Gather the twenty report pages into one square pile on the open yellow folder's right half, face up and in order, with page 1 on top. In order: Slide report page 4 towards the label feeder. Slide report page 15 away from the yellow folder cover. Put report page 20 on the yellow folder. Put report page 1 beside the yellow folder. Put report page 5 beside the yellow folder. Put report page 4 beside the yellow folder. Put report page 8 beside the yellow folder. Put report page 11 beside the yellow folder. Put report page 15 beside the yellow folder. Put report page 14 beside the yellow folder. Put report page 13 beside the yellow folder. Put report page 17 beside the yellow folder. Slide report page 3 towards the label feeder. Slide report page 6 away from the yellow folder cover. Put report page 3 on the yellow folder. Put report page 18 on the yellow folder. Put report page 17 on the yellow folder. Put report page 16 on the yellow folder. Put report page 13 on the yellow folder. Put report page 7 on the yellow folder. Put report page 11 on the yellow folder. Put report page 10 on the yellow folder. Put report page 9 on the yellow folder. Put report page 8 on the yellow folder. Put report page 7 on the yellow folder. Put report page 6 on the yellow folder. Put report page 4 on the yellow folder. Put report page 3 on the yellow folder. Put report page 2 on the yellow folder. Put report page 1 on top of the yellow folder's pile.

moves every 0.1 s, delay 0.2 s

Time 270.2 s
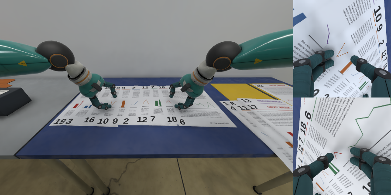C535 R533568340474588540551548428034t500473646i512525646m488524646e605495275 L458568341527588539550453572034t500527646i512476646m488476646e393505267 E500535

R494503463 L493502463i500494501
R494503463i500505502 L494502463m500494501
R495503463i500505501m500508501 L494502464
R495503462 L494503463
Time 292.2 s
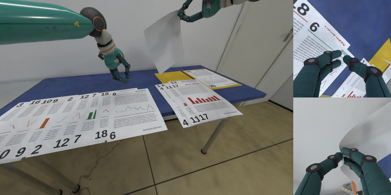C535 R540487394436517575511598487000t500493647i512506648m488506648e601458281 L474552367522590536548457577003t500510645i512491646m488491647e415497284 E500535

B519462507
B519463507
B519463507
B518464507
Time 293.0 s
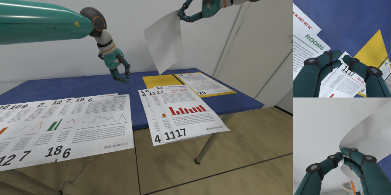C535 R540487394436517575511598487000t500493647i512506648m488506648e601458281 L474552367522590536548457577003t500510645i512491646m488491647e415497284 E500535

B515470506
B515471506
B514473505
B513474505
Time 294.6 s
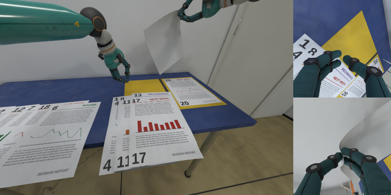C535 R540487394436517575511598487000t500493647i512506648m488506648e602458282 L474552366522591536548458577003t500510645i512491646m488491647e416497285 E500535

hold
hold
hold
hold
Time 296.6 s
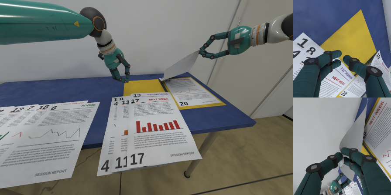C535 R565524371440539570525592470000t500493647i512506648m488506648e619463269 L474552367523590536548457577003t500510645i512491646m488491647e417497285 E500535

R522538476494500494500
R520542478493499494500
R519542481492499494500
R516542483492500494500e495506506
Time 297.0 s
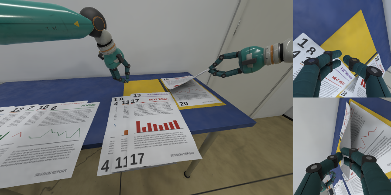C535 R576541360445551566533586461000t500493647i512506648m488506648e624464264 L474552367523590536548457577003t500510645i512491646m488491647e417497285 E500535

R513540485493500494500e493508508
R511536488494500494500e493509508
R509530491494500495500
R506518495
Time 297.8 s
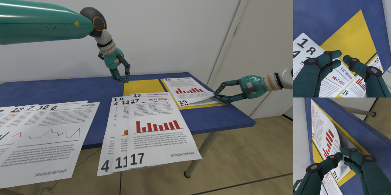C535 R585566350451567556543575449000t500493647i512505648m488506648e620470268 L474552367522590536548457577003t500510645i512491646m488491647e417497285 E500535

hold
hold
R500500499
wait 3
R494479507504500503500
R488459513507500506500
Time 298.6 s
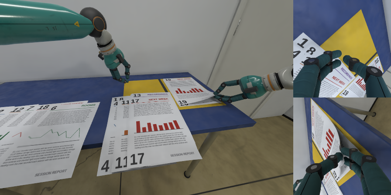C535 R585566350451567556543574449000t500493647i512505648m488506648e620470268 L474552367522590536548457577003t500510645i512491646m488491647e417497285 E500535

R485452516508500507500
R483454517508500507500
R481456520508500506500
R479458522507500506500
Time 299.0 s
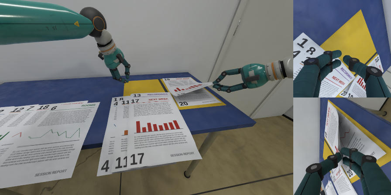C535 R580551355447558562538581456000t500493647i512505648m488506648e622465266 L474552367522590536548457577003t500510645i512491646m488491647e417497285 E500535

R477459524506500506500
R476461525507500506500
R475463527507500506500
R474466528506500505500
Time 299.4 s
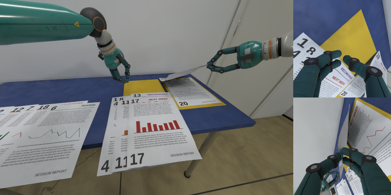C535 R571532365442546567530589465000t500493647i512505648m488506648e621461267 L474552367522590536548457577003t500510645i512491646m488491647e417497285 E500535

R472466530506500505500
R472467531506500505500
R472469530506500505500
R472468530507500506500
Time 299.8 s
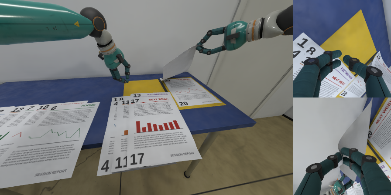C535 R559516377439535571522594474000t500493647i512505648m488506648e615460273 L474552367522590536548457577003t500510645i512491646m488491647e417497285 E500535

R473468529506501505500
R475467528505501505500
R480466522504500504500
R485469515503500502500e484492508
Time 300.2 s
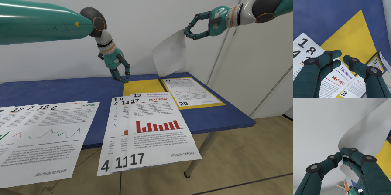C535 R547502391437523574515597482000t500493647i512505648m488506648e605460281 L474552367522591536548458577003t500510645i512491646m488491647e417497285 E500535

R491477507502499501500e492492504
R495488501e496494501
R497497499500499500500e499497500
R498499497500498500500e501499499
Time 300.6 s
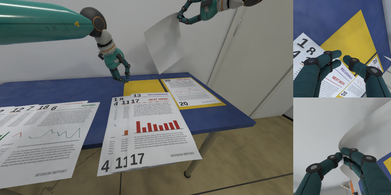C535 R540488398435517574511599487000t500493647i512506648m488506648e597456285 L474552367523590536548457577003t500510645i512491646m488491647e417497285 E500535

R502513494
R505518492500499499500
R512528486498499498500
R519533479497500497500
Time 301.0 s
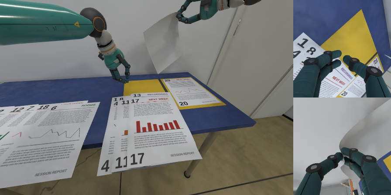C535 R539489396434517573511598487000t500493647i512506648m488506648e598457285 L474552366523591536548457577003t500510645i512491646m488491647e417497285 E500535

R524534474496500496500
R527533471494500495500
R528532469494500495500
R529532469494499495500
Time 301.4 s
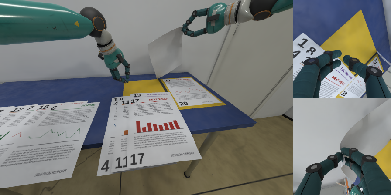C535 R547503388434523572516597483000t500493647i512506648m488506648e607460280 L474552367523590536548457577003t500510645i512491646m488491647e417497285 E500535

R528533470494499495500
R527533471494500494500
R527535472494500494500
R527535474494500495500
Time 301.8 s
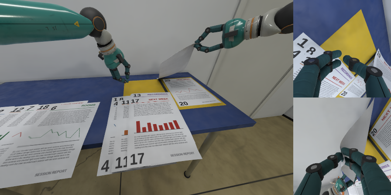C535 R559517374436535569523594474000t500493647i512505648m488506648e616460272 L474552367523590536548457577003t500510645i512491646m488491647e417497285 E500535

R525538475493499494500
R524540477493499494500
R522541479493500494500
R521543481493500494500
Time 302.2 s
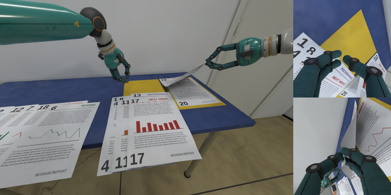C535 R571534362440547565532588466000t500493647i512505648m488506648e621461266 L474552367523590536548457577003t500510645i512491646m488491647e417497285 E500535

R518542485493500493500
R515540487493500493500
R513537490493500494500
R511531492494500495500
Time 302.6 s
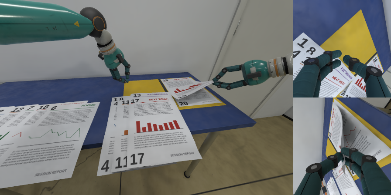C535 R581553354445559559540581457000t500493647i512505648m488506648e622465267 L474552367522590536548457577003t500510645i512491646m488491647e417497285 E500535

R506518495
hold
R500500501500501499500
R500499501
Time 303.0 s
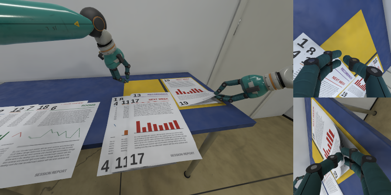C535 R585566350449567554545574451000t500493647i512505648m488506648e619469269 L474552367522591536548457577003t500510645i512491646m488491647e417497285 E500535

hold
hold
hold
R500501498
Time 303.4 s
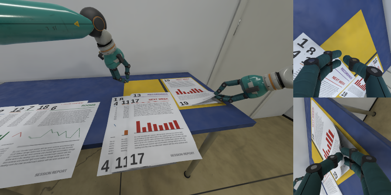C535 R586566350450567555545574450000t500493647i512505648m488506648e619469269 L474552367522590536548457577003t500510645i512491646m488491647e417497285 E500535

R499503497i500495498m500495498
Rt500503498i500499498m500498498
R500501499t500496499i500505499m500504499
Rt500492499i500509499m500508499
Rt500492499i500509499m500509499
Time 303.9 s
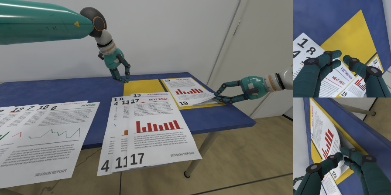C535 R585566349450567555545574451000t500493647i512505648m488506648e619470269 L474552367522590536548457577003t500510645i512491646m488491647e417497285 E500535

Ri500506500
Rm500503500
hold
R502499498e504502496
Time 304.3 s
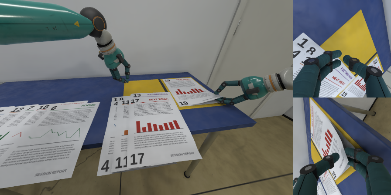C535 R585566349450567555545574450012t500485645i512514646m488514646e620470269 L474552367522590536548457577003t500510645i512491646m488491647e417497285 E500535

R512498487
R523496475501500501500t500497500i500502500m500502500
R526489472503499503500
R525482473505499505500t500498500i500502500
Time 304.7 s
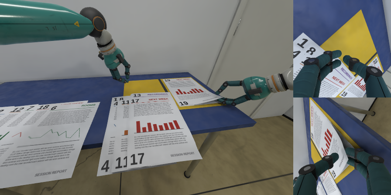C535 R588566347450567555545574450013t500484645i512515647m488515646e622470266 L474552367523590536548457577003t500510645i512491646m488491647e417497285 E500535

R523475475507499506500
R520474478508499507500
R512483487505500505500
R504494496
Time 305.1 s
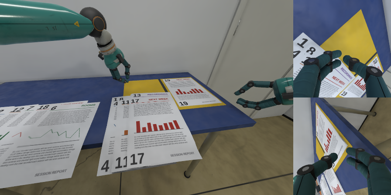C535 R598558335446560559541580456018t500482645i512517647m488517646e631465253 L474552367523590536548457577003t500510645i512491646m488491647e417497285 E500535

hold
hold
hold
B498503499
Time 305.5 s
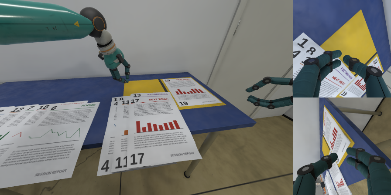C535 R602554332443555561537584460018t500482645i512517647m488517646e634464248 L474552367523590536548457577003t500510645i512491646m488491647e417497285 E500535

B494507496
B490511493
B486516491
B483521489
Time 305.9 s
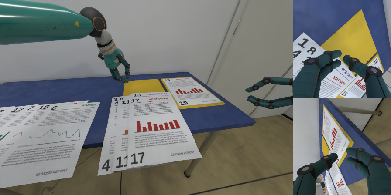C535 R601554332443555561537584460018t500482645i512517647m488517646e633464248 L474552366522591536548458577003t500510645i512491646m488491647e416497285 E500535

B480524487
B477527485
B474531484
B472533482
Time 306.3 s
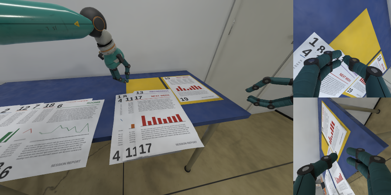C535 R601554332443555561537584460018t500482645i512517647m488517646e634464248 L474552367522591536548458577003t500510645i512491646m488491647e417497285 E500535

B470535481
B470537480
B469538480
B469537480
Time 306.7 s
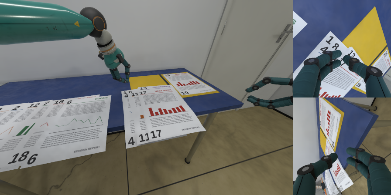C535 R601554332443555561537584460018t500482645i512517647m488517646e634464248 L474552367522591536548457577003t500510645i512491646m488491647e417497285 E500535

B470536480
B471535480
B472533482
B474531483
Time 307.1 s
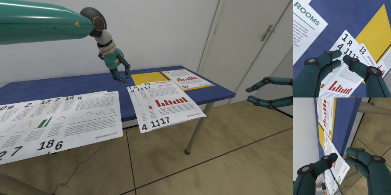C535 R602554332443555561537584460018t500482645i512517647m488517646e634464248 L474552367522590536548457577003t500510645i512491646m488491647e417497285 E500535

B477528485
B480524487
B483520489
B486517490
